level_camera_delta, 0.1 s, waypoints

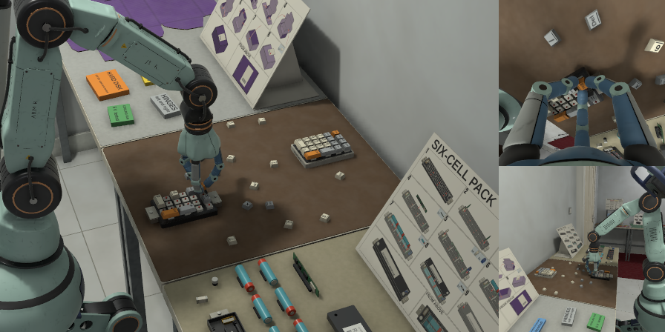R -101 1158 1457, 0 100 -1, 77 -1 -64, 14, tips 0 -15 146, 12 7 147, -13 9 147. Base. Camera 1199, 0 61 80, 100 -1 0

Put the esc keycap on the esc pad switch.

R500500500500500500498i500501500 B500500500
